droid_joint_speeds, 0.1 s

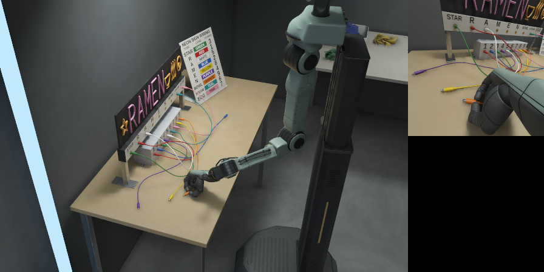R joints -37 -8 96 -42 -65 108, 518 178 849, 40 29 -87, 63 -78 3, 0, tips 23 42 129, 25 66 131, 8 53 79, -14 50 70. Torso joints 774. Base. Camera 230 1709 2305, 11 -80 -59, -99 -14 0

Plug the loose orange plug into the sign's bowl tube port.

[0.00, 0.00, 0.00, 0.00, 0.00, 0.00, 1.00, -0.001, -0.079, 0.026, -0.012, 0.096, 0.021, 0.000, -0.006, 0.037, 0.000, -0.005, 0.036, 0.000, 0.000, 0.000, 0.00]
